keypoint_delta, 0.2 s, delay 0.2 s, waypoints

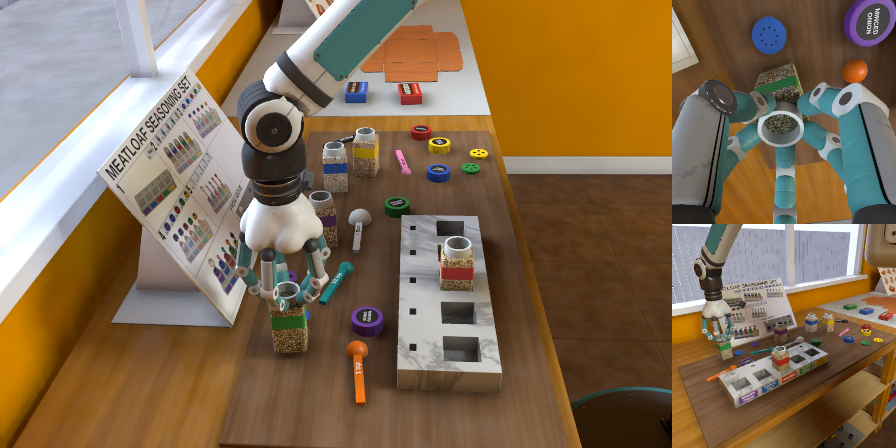R -89 549 713, 0 100 0, 31 0 -95, 31, tips 0 -25 146, 26 -5 146, 14 17 144, -13 21 145, -26 -7 147. Base. Camera 660, -2 53 85, 100 4 0

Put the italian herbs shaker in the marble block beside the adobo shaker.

R516465511505501486495501514t500514493i478503489m491490493r509484491l523506488
